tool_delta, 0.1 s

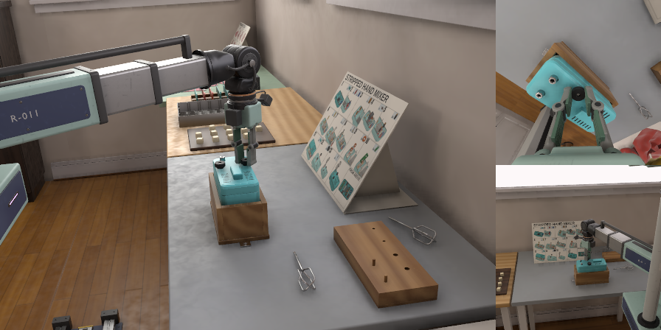R -27 408 1108, 0 100 0, 82 0 -57, 21. Base. Camera 562, -2 36 93, 100 5 0

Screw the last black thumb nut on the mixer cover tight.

R500500500500500577492 B500500500
